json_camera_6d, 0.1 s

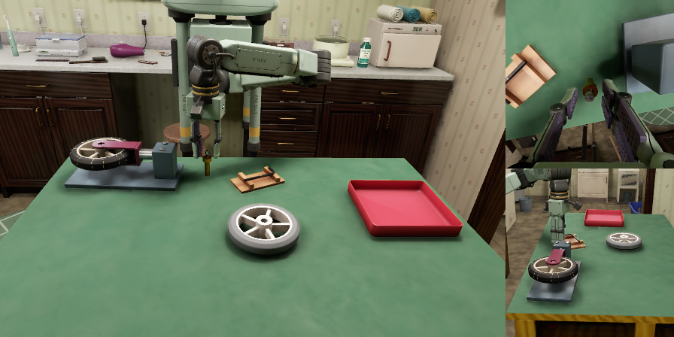R -118 -49 934, -4 88 48, -98 -12 14, 36. Base. Camera 486, 4 -88 -48
{"arm": {"position": [-0.118, -0.049, 0.934], "rotation": [-0.180, 0.466, -0.866, -0.983, -0.121, 0.140], "gripper": 0.036}, "base": [0.000, 0.000, 0.000]}

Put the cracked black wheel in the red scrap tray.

{"arm": {"position": [-0.132, -0.084, 0.915], "rotation": [-0.198, 0.464, -0.864, -0.979, -0.130, 0.155], "gripper": 0.039}, "base": [0.000, 0.000, 0.000]}
